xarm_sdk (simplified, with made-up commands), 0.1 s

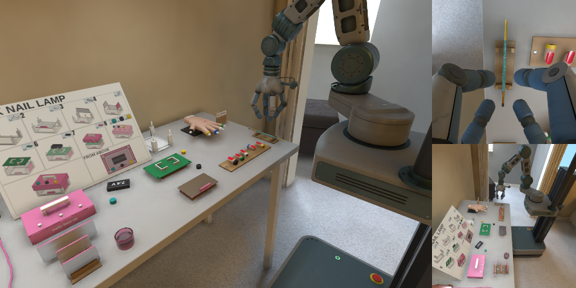R 448 -103 108, 0 1 -100, 73 68 1, 41, tips 0 -29 157, 31 0 158, 0 31 158, -31 0 158. Base. Camera -12 731 468, 59 -66 -46, -75 -66 -3
arm.set_servo_cartesian([447.7, -103.4, 108.5, 179.5, -0.4, 132.8])
arm.set_gripper_position(216)
arm.move_thumb(0.0, -28.5, 157.5)
arm.move_index(31.1, 0.0, 157.7)
arm.move_middle(0.0, 31.2, 157.7)
arm.move_ring(-31.1, 0.0, 157.7)
base.move(0.0, 0.0, 0.0)

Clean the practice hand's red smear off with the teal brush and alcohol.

arm.set_servo_cartesian([448.8, -100.7, 87.0, 180.0, -0.3, 130.9])
arm.set_gripper_position(117)
arm.move_thumb(0.0, -22.1, 155.5)
arm.move_index(21.8, 0.0, 154.7)
arm.move_middle(0.0, 21.8, 154.7)
arm.move_ring(-21.8, 0.0, 154.7)
base.move(0.2, 0.0, 0.0)
